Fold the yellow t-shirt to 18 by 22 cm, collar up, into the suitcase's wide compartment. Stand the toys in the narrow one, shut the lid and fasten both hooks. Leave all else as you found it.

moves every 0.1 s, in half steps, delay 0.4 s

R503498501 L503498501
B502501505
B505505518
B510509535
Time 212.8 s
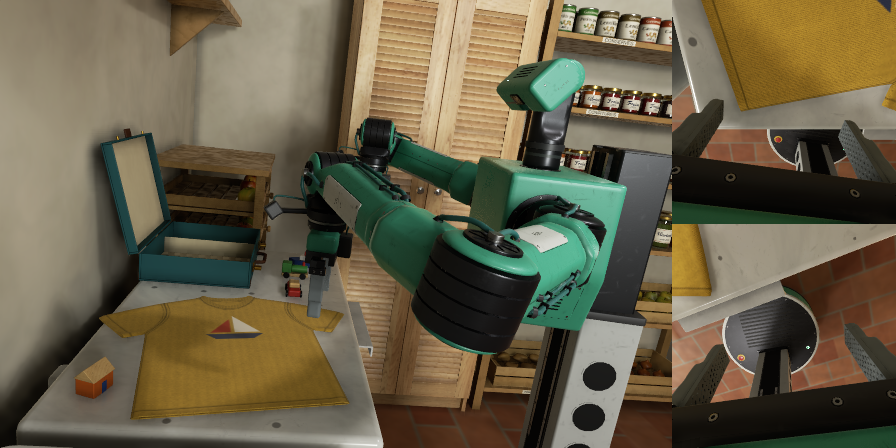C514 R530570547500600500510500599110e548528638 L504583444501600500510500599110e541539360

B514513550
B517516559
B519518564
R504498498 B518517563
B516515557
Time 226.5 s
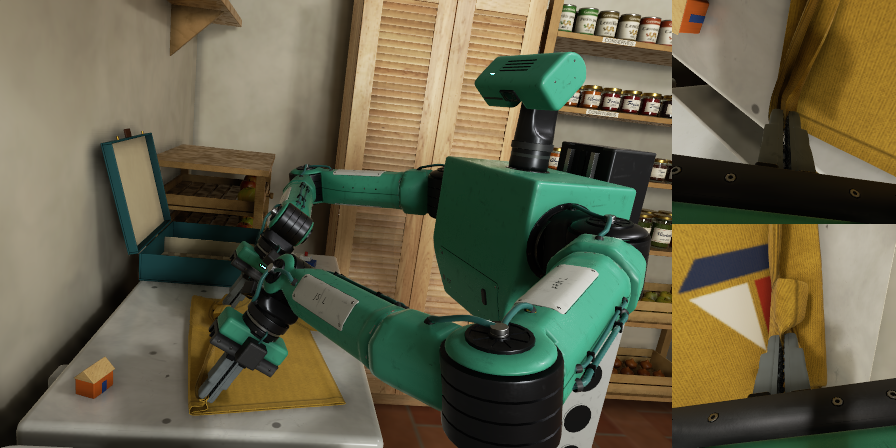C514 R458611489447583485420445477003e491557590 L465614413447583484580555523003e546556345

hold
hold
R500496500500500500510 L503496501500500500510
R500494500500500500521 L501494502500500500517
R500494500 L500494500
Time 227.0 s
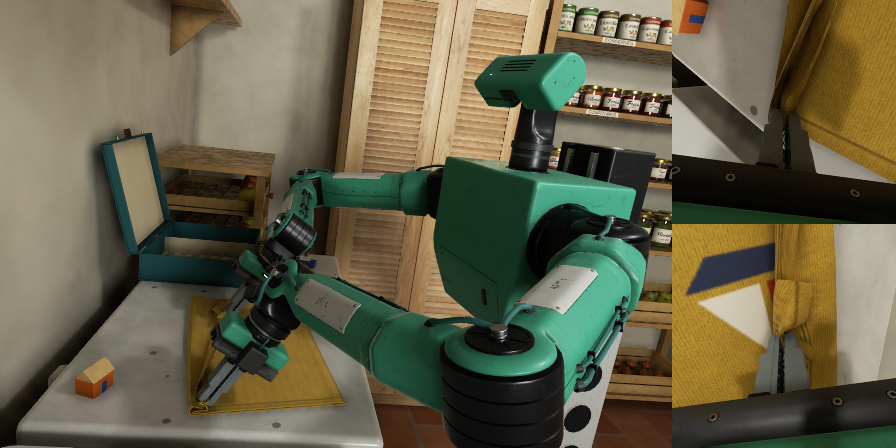C514 R459614489445582484421443477003e492560591 L465615413445582484579557523003e546556345

R500494500499500503510 L502494499500500500508
R500494500 L502492499
R503494501500498500500
L501496502
hold
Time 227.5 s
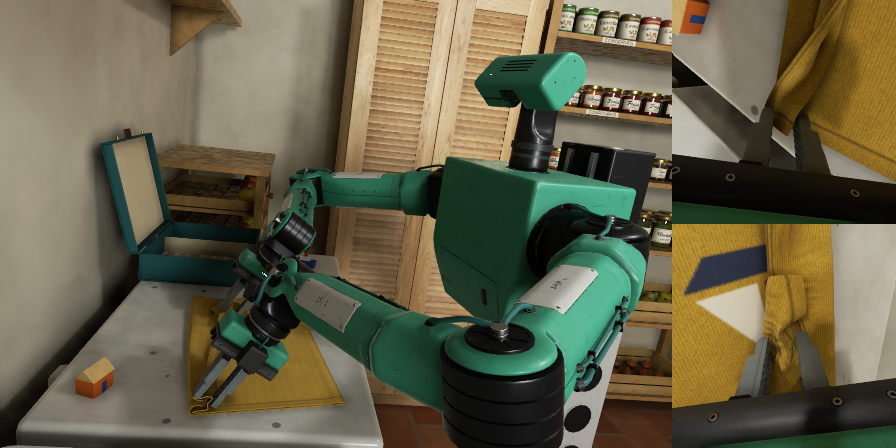C514 R459613489445582484421443477033e492559591 L465615413445582484579557523028e546556345

hold
L502498499
hold
L504498500
R512496503 L510498502
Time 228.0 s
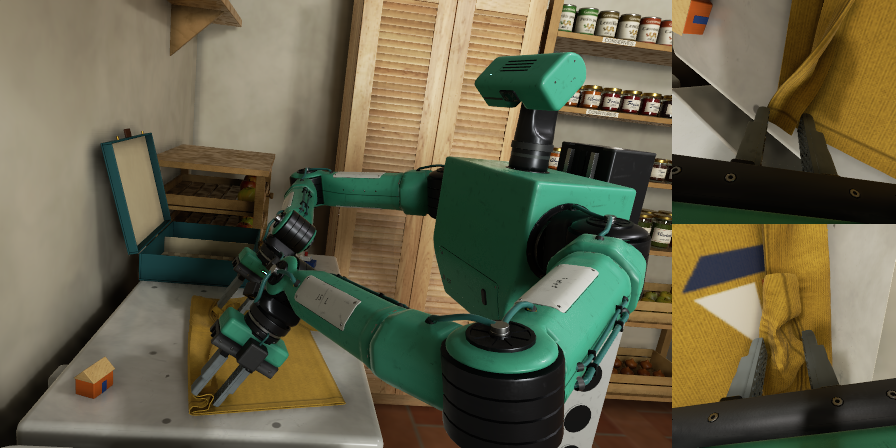C514 R458613489445582484421443477034e492559591 L465614413445582484579557523028e546556345

R525494506 L518496505
R541490512501502497500 L530492508499500498500
R555486514501502493500e503488505 L540490510500500496500
R563480517503500488500 L548484513504500489500
R566474518505500482500 L555480514505500482500
R565468516507500477500 L558474515507500477500
R562468515508500474500 L558470515507500472500
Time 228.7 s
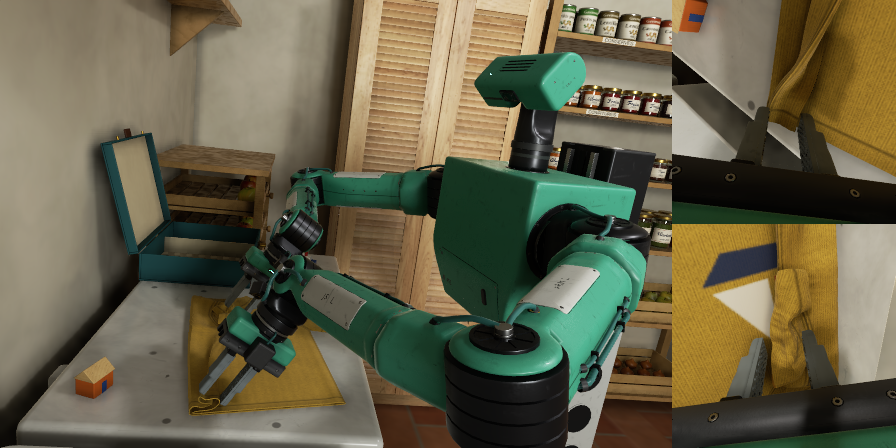C514 R465611491446583485420444477034e493558593 L470613414446583484580556523028e547555344

R563470517509500472500 L559470517507500472500e496474502
R563476517508500470500 L562476519507500472500
R564488519507500472500 L564488519507500472500
R564502519507500477500 L566502518508500474500
R564514519507500477500e503504505 L568514519507500477500
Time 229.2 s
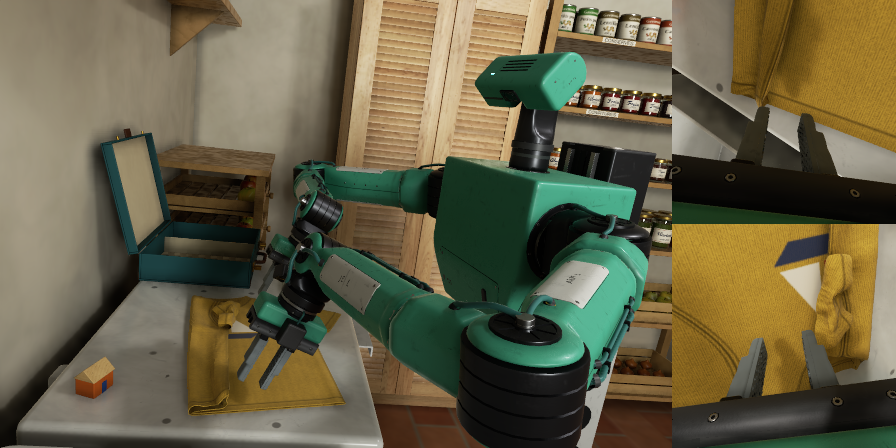C514 R481605496461591489412459475034e493554594 L483607418461591488588541526028e548552343

R562522519507500477500e504508503 L571520520506498480500
R560528520506500480500e505514506 L569526521506500480500
R555532518505500482500e505516506 L563528517504500480500
R542528514503500488500e505518502 L548524513504500485500
R528520509502500490500 L531518510503500492500
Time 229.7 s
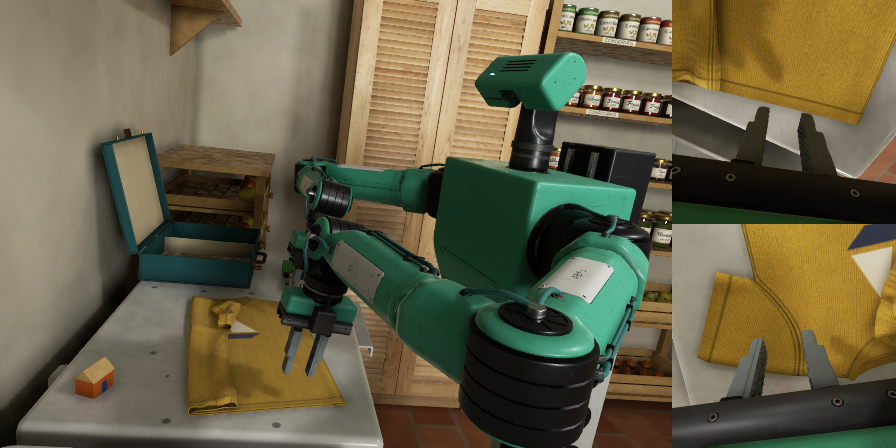C514 R498603501485599495405484473034e493552595 L500606423484599495595516528028e549550342

R515510504 L518510505
hold
hold
hold
hold
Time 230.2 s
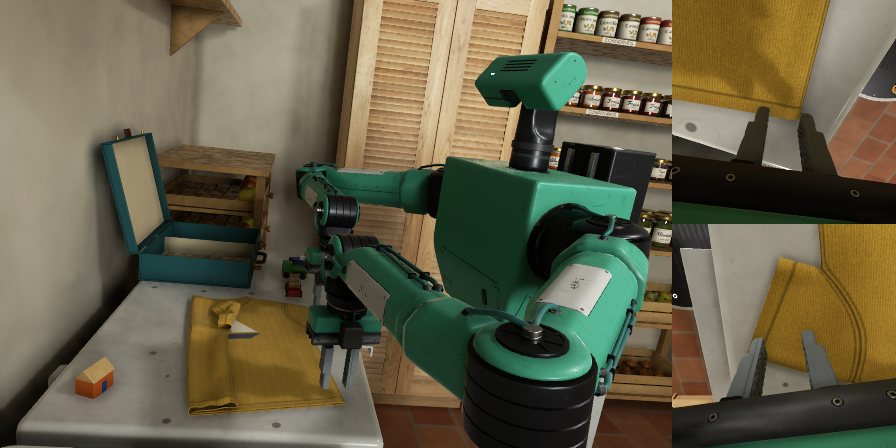C514 R511611505499600500404499472034e495556597 L515612428499600499596501528028e550555342

hold
L500498500
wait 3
R490494498500500500497
R473488495500500500492
R453482489
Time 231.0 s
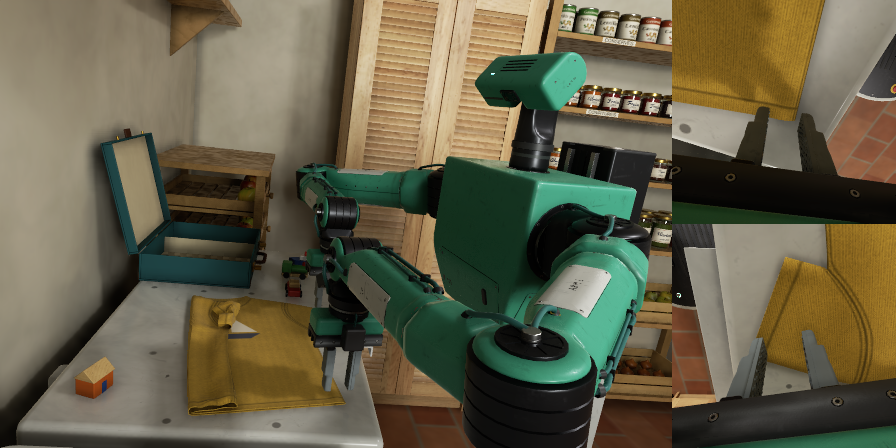C514 R511611505500600500404500472034e495556597 L515613428499600499596501528028e550555342

R437476483500500500493
R424474480
R419478478501500502494
R417482479
R415488478500500500496e484486475
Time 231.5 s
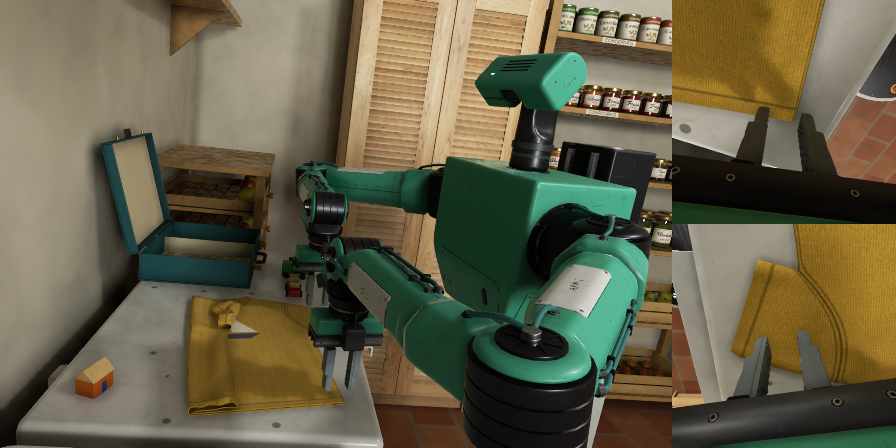C514 R503609503500600500404500472019e494555597 L515613428499600499596501528028e550555342

R413494479
R411498475
R409500476
R409502476501500502492
R415504478
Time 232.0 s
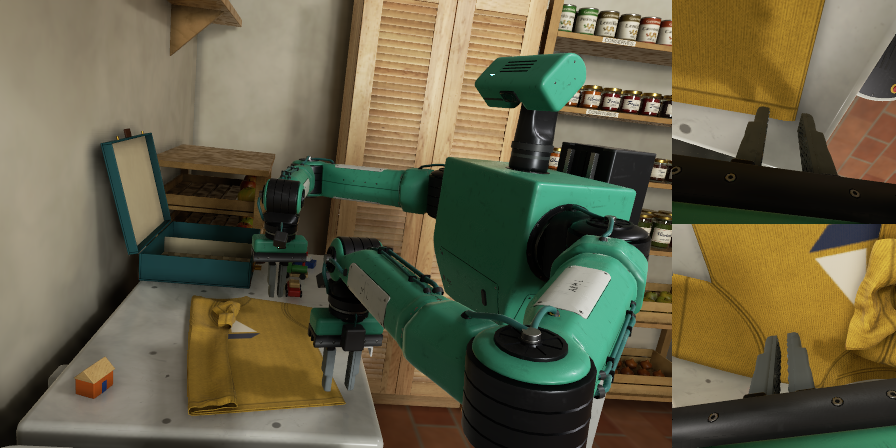C514 R479604497501600500404501472008e490552591 L515613428499600499596501528028e550555342

R422510479
R437524483e488504464
R452536487e491514467
R469538490e495522476
R484534494e496518482
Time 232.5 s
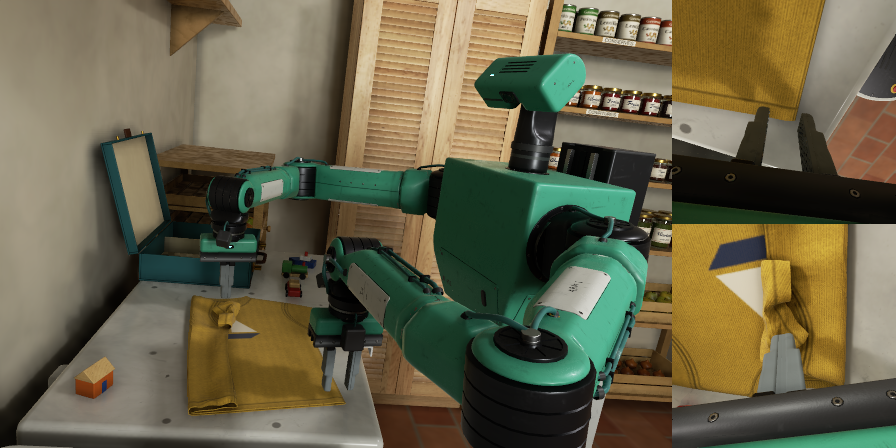C514 R454605490501600501404501472000e485552579 L515613428499600499596501528028e550555342

R495518498e498510492
Re499500498
hold
hold
R501498502
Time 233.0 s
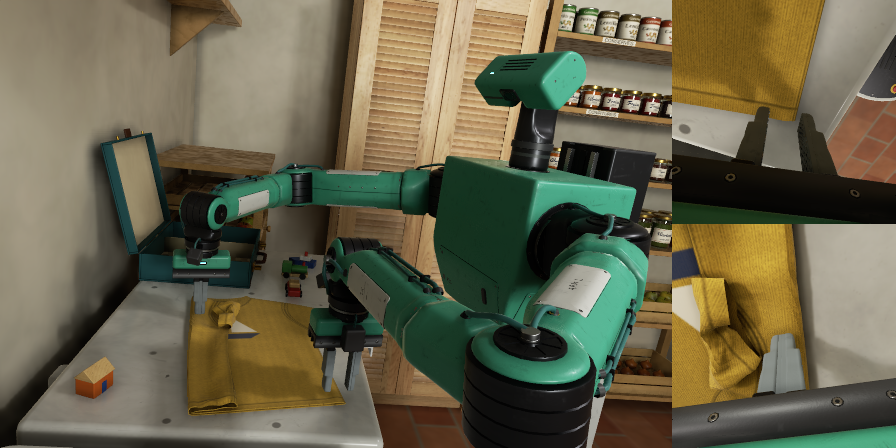C514 R444614487501600501404501472000e483555572 L515613428499600499596501528028e550555342

hold
R507500501
R512500503498500501500
R520500506
R530500508
R537500509
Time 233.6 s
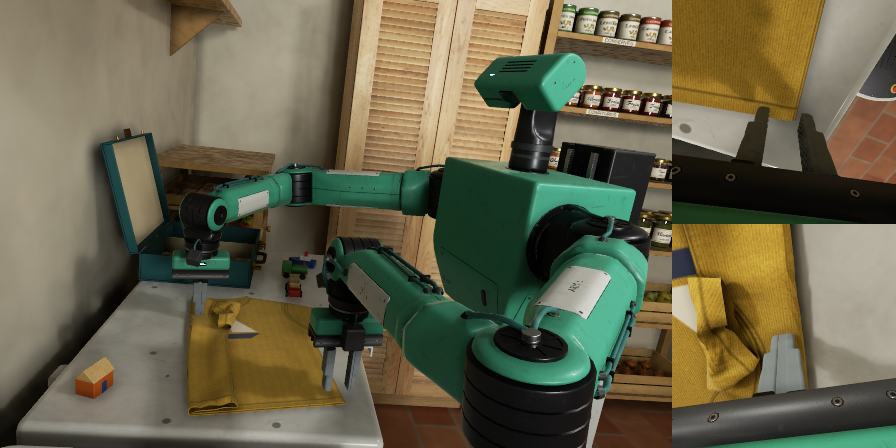C514 R444614487500600501404500472000e483555572 L515613428499600499596501528028e550555342

R543500511
R549500515
R551498516
R551498516
R553498515
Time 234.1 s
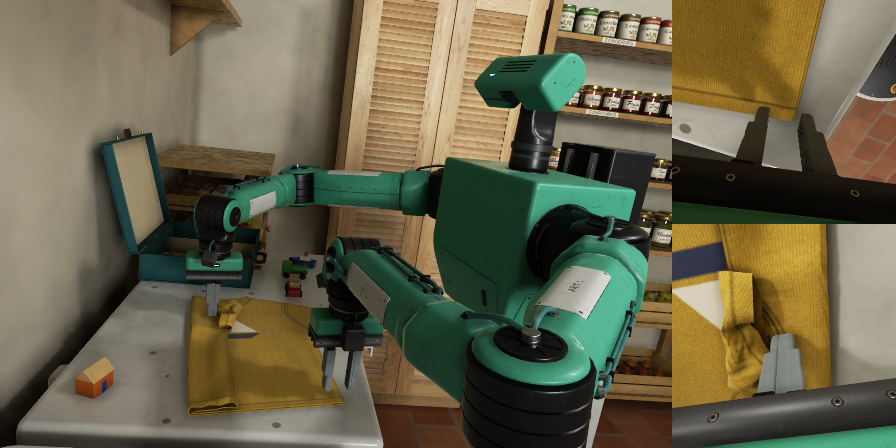C514 R451615489500600500404500472000e485556576 L515613428499600499596501528028e550555342

R551498516
R553498515e510500522
R551500516e509496520
R552500517
R552498517
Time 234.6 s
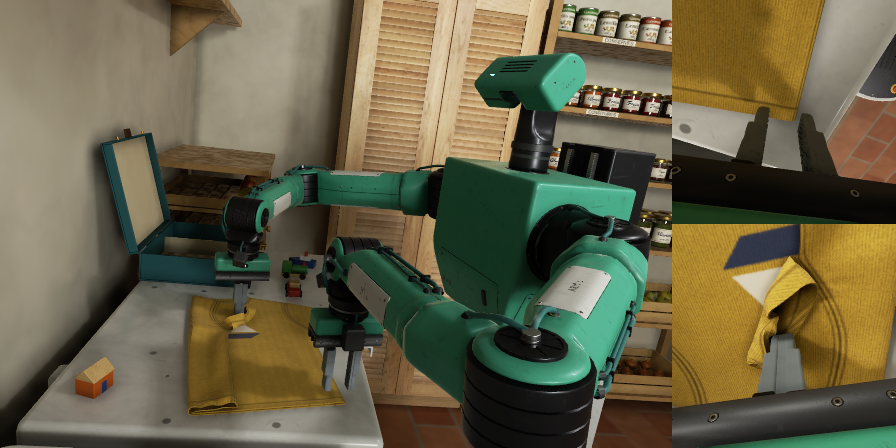C514 R465615494500600500404499472000e488557584 L515613428499600499596501528028e550555342

R551498516500500500510
R550494516500500500507
R551490518
R551484520
R549482519500500500510
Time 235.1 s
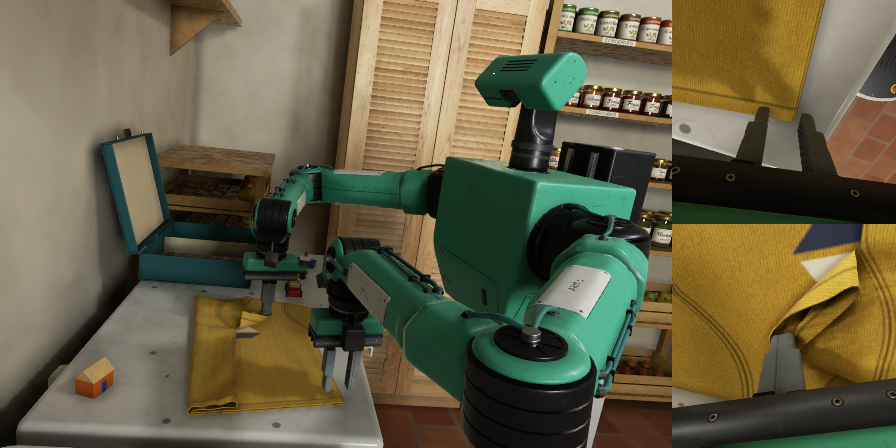C514 R479615498500600500404499472000e491557590 L515613428499600499596501528028e550555342

R549482519
R549486519500500500516
R550492516e509494514
R550498516501500497505e507492510
R547502516e508500512
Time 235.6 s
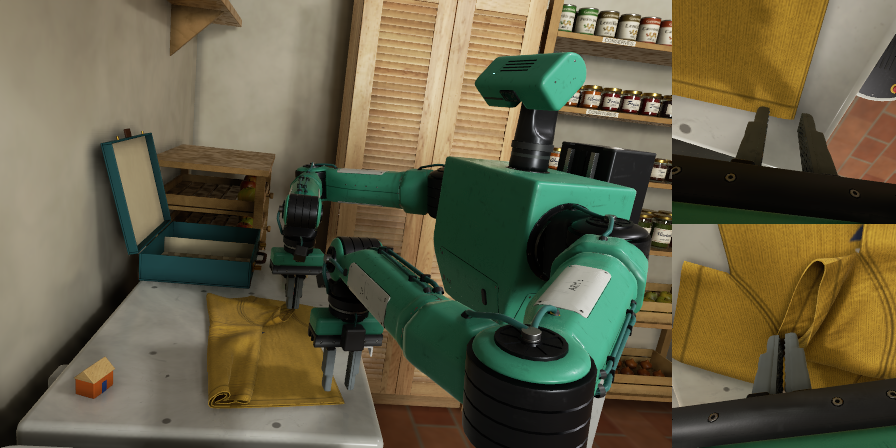C514 R494611504499600499404499472014e495556597 L515613428499600499596501528028e550555342

R544504515500500500504
R538504511
R533506509
R525504506
R515502504
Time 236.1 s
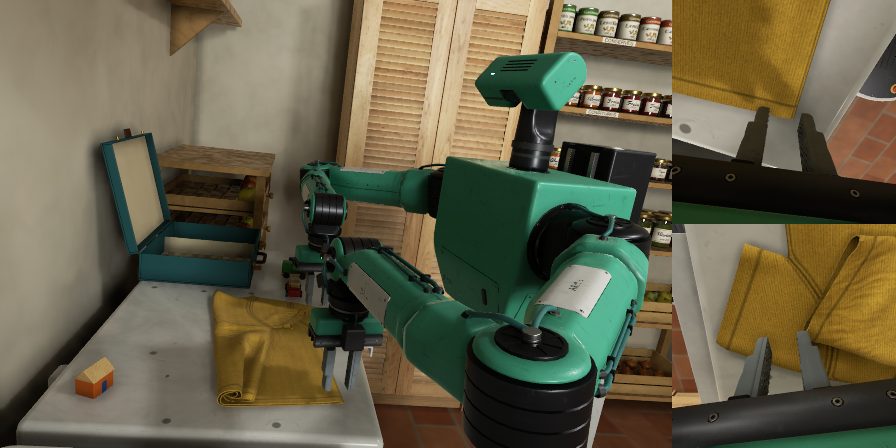C514 R506611508500600500404500472029e497555601 L515613428499600499596501528028e550555342

R507500501
hold
hold
R504500503 L496502500502500499500
R508504507500500500503 L491504500501500497503
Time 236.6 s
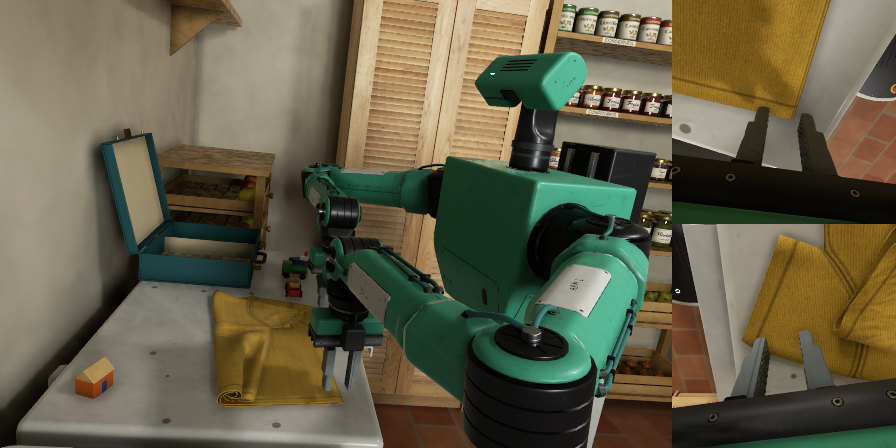C514 R512612510500600500404500472029e498556602 L515613428499600499596501528028e550555342

R509506509 L488506499
R508508507 L488510499
R507512506 L493514499
R504512503500498500500 L498514501
R503512501 L501512502
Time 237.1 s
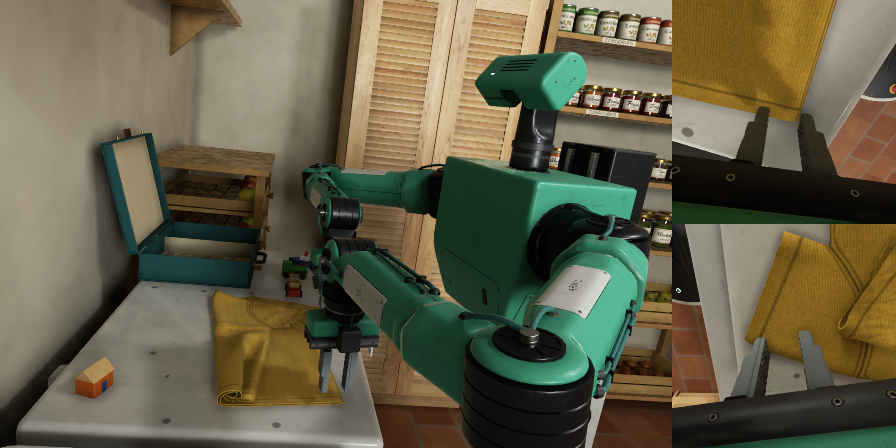C514 R513613511500600500404500472029e499557603 L513614428501600500596500528031e549555342

R503512501 L501510502
L500506500
hold
hold
hold
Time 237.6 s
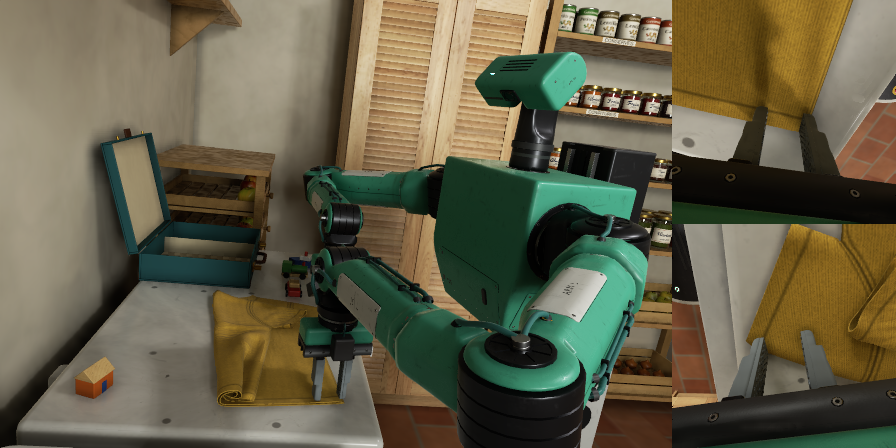C514 R514616512500600500404500471032e500558604 L512618428501600500596500528031e549557343

R502500499 L503500501
R502504499 L503502501
R502504499 L502504499
R502504499 L502504499
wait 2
R500504500 L502504499
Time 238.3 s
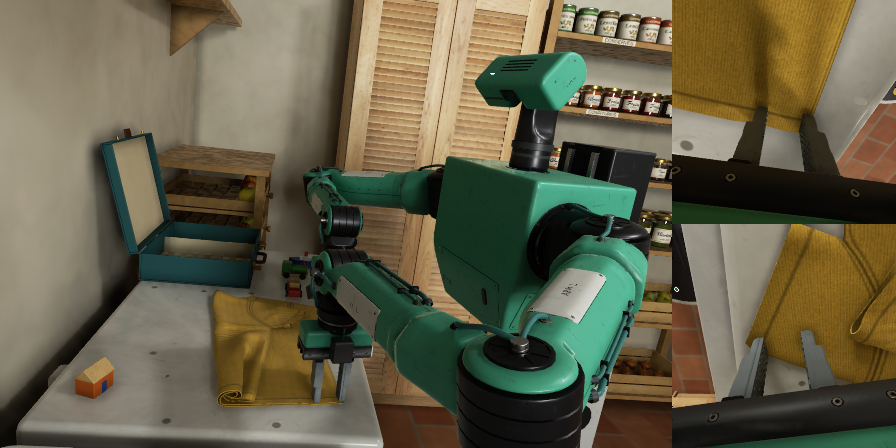C514 R514618512500600500404500472032e500559604 L512619428500600500596500528031e549558343

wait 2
R500502500500500500493 L502504499502500499494
L500504500
R497504499500500500490 L499504498499500498494
R497502499 L497504499
R496502500500500500494 L497504499500500500495
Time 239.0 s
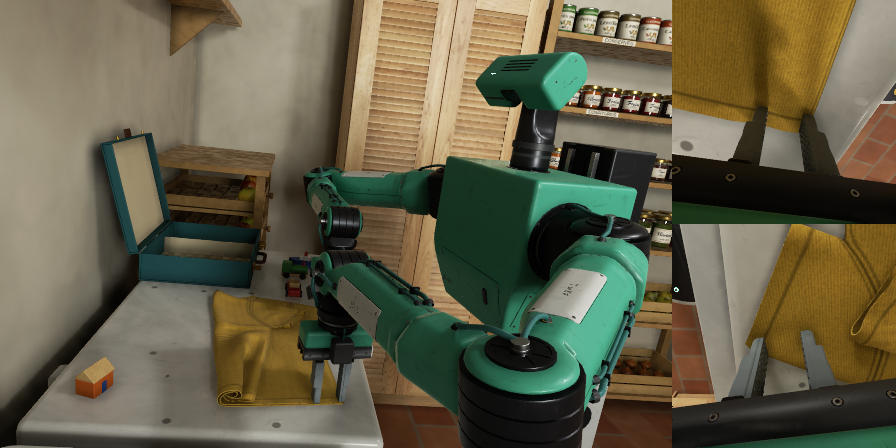C514 R514618512500600500404500471032e500559604 L512619428500600500596500528031e549558343

R495504498 L496504497
R496504497501500502495 L496504497500500500495
R496502497 L496504497
R496502500500500500497 L497504499500500500497
R496504500 L496504497
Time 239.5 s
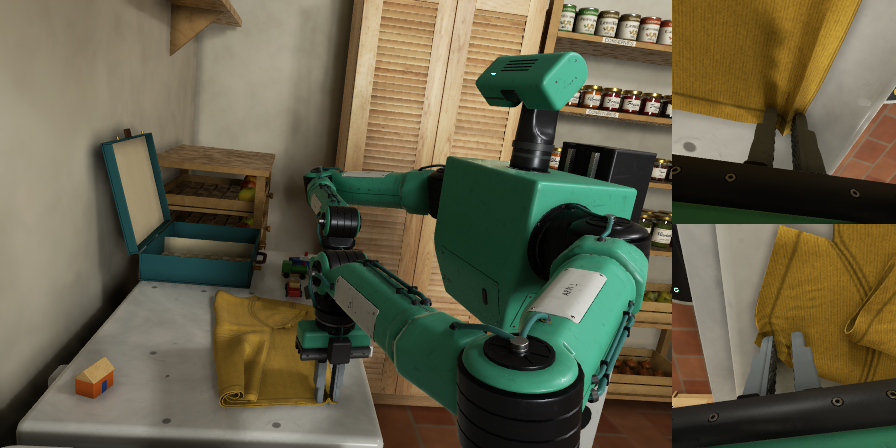C514 R513618512500600499404500471015e500559604 L511619427500600500596500528015e549558343

R496504500500502500495 L496502497
R495504498 L495504498
hold
R497502499
L499504498
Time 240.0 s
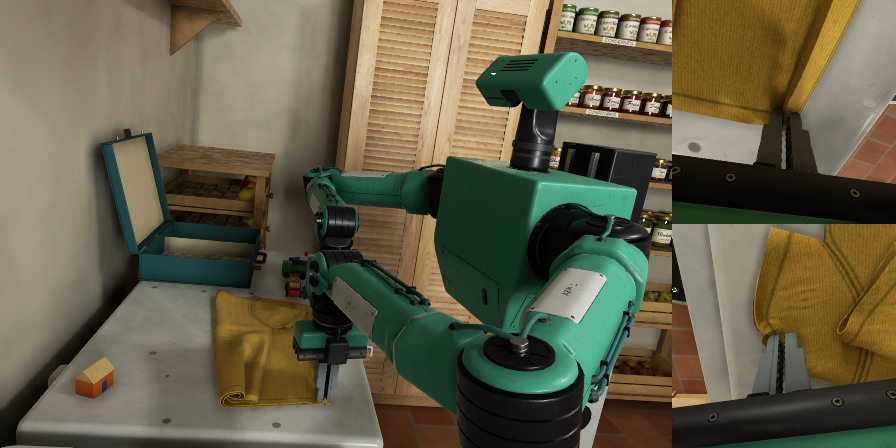C514 R512618511500600500404500471004e500559604 L510619427500600500596500528005e549558343

R500504500
hold
hold
hold
hold
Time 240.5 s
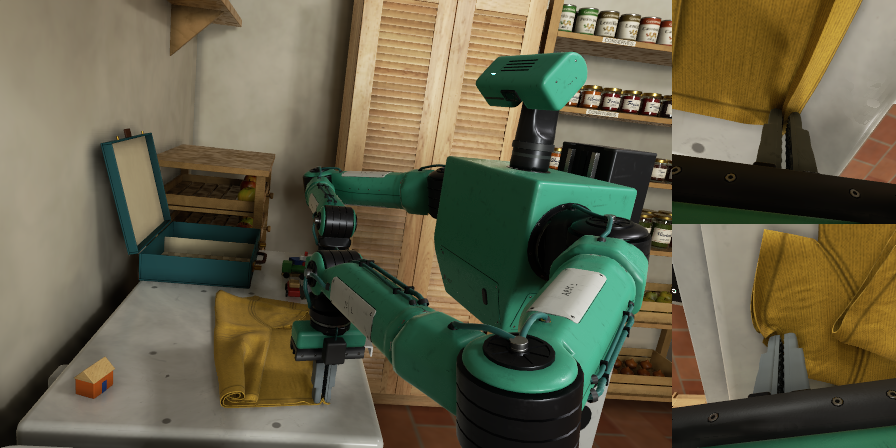C514 R511618511500600500404500472002e500559604 L509619427500600500596500528005e549558343

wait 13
L502500499
hold
L500500500
hold
hold
hold
hold
hold
L502500499500500500507
hold
hold
hold
L503500501500500500494
L503500501500500500494
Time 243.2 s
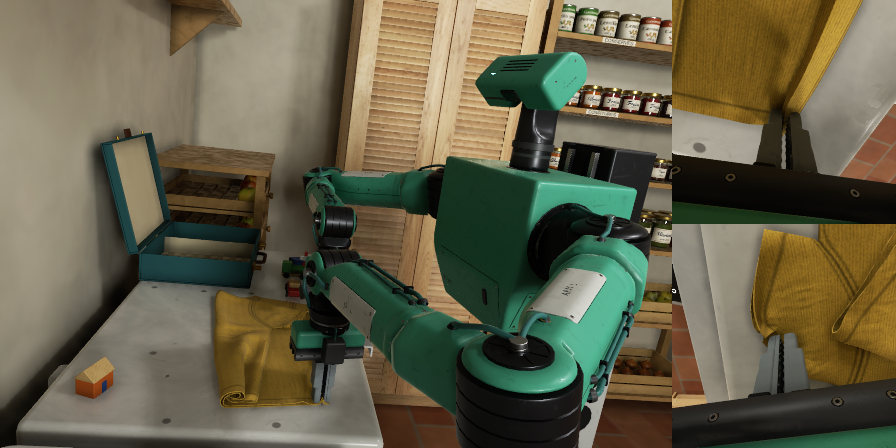C514 R511618511500600500404500472002e500559604 L509619427500600500596500528011e549558343

L502500499500500500494
hold
hold
hold
hold
hold
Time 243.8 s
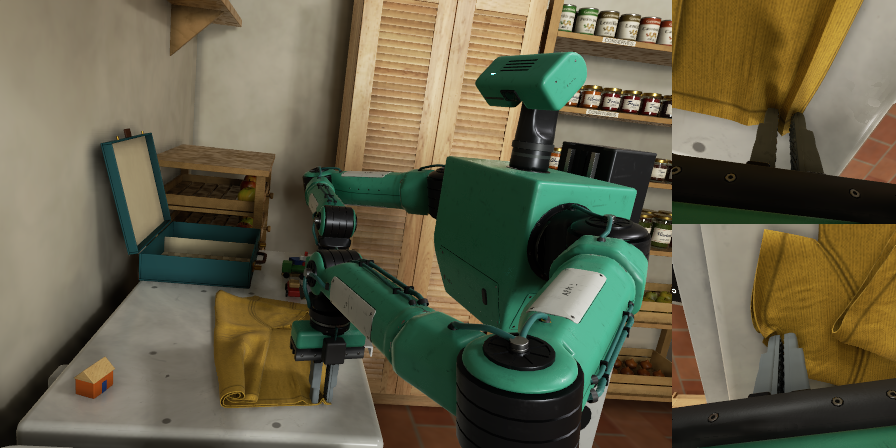C514 R511618511500600500404500472002e500559604 L509619427500600500596500528005e549558343

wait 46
R496492497 L500496500
R491480495 L498492501
R487468495 L497486499
R484460494 L497480499
R484456494 L499478498
R484458494502498499500 L499480498
R486464493 L499484498
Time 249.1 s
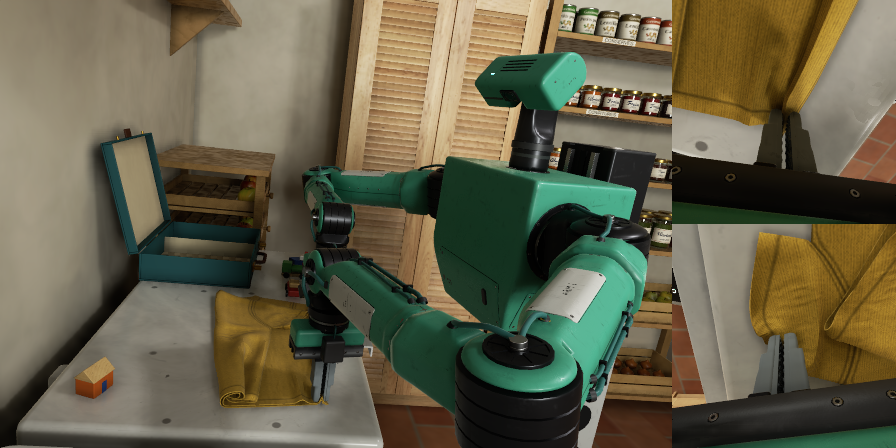C514 R508614510500600500404500472002e499557603 L508617427500600500596500528005e549557343

R490474493 L497486499
R495484498
R500494500
hold
hold
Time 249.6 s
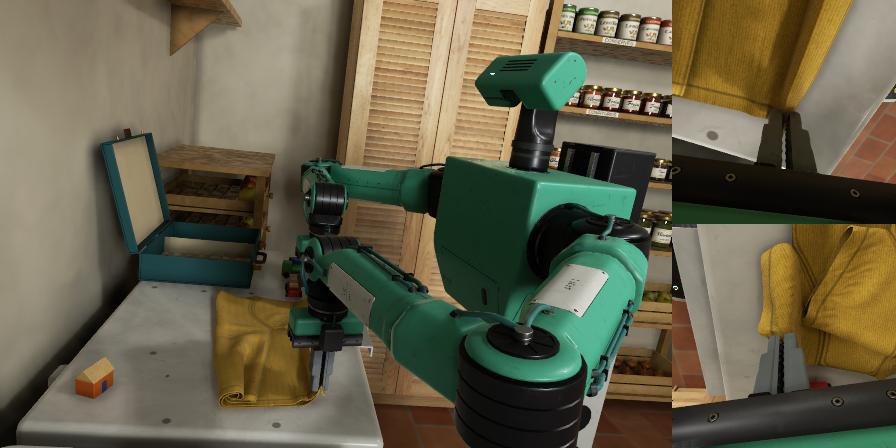C514 R504605509500600500404500472002e497553602 L508613426500600500596500528005e549555343

hold
hold
R503500501
hold
R502500499
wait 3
R500496500 L502496499
R499492498 L501494497
R494486496 L501490497
